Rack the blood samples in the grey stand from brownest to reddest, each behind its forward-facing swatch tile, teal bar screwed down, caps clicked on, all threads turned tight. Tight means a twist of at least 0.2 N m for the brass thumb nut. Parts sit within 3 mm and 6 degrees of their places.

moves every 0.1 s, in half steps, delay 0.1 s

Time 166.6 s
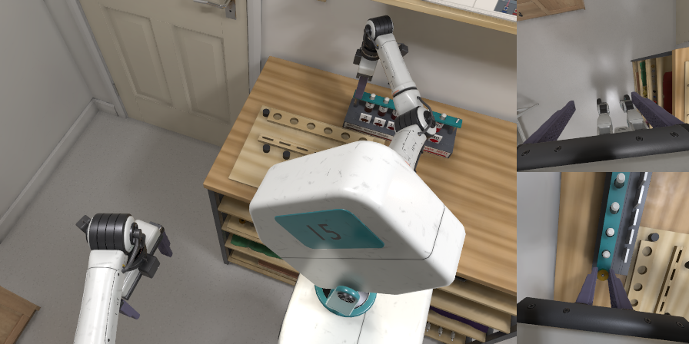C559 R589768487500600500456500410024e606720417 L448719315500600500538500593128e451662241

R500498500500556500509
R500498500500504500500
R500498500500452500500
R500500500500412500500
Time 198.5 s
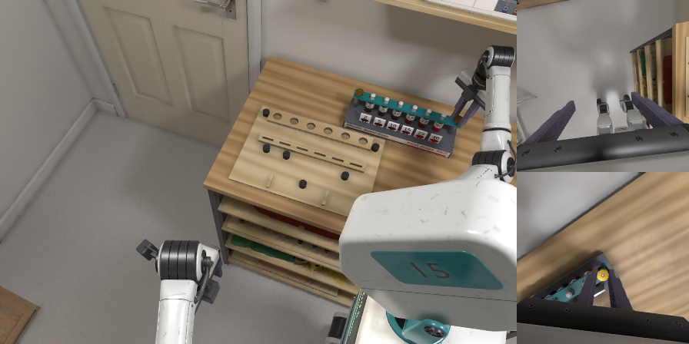C559 R663768458500600500528500404023e650725388 L475719304500600500538500593128e478662229

R499500498500608500500e502498499
R497500499500608500500e502498499
R499500498500608500500e502498499
R500500500500606500500
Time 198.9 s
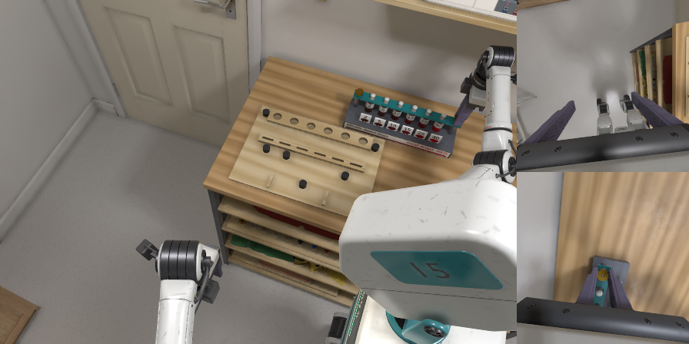C559 R663768458500600500458500409023e651724388 L475719304500600500538500593128e478661229

R500500500500606500500e499500503
R498500501500600500510
R500500500500556500500
R500500500500504500500
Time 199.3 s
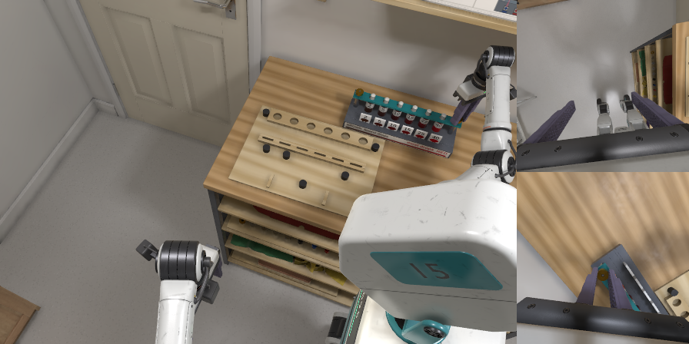C559 R663768458500600500406500467023e650725388 L475719304500600500538500593128e478662229

R500500500500452500500
R500500500500412500500
R500500500500396500500
R500500500501394502500
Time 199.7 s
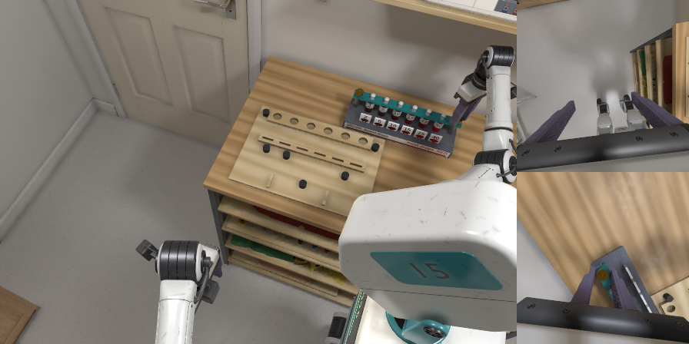C559 R663768458500600500419500441033e651723387 L475719304500600500538500593128e478662229

R500500500501394502500
R500500500500396500500e511486494
R500498500500396500500
R500498500500394500500
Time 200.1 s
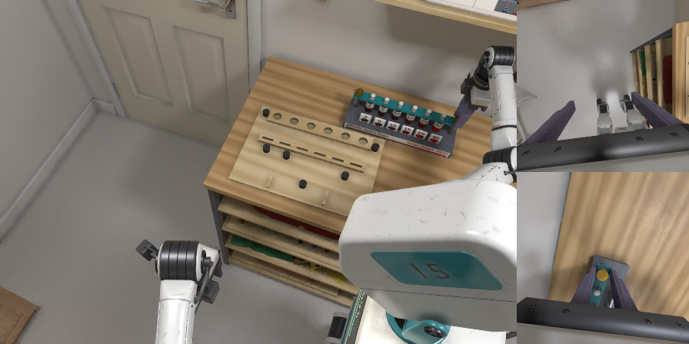C559 R663768458500600500496500400033e655718386 L475719304500600500538500593128e478662229

R500500500500394500500e501498497
R500502500501396502500
R499500503501396502500e498502501
R500500500500394500500e496506501
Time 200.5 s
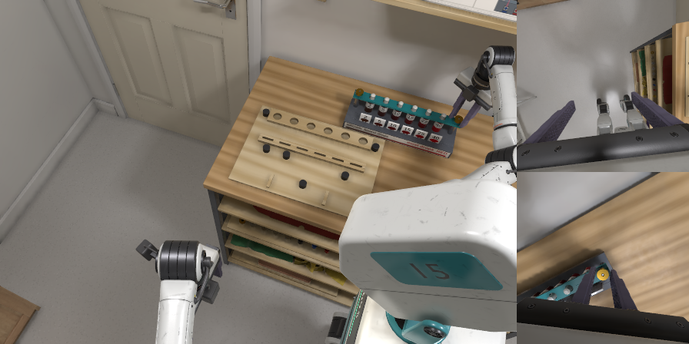C559 R663768458500600500570500428033e656717385 L475719304500600500538500592128e478662229

R500500500500394500500
R502500499500396500500e499502498
R500500500500396500500
R498500501500394500500e498504501
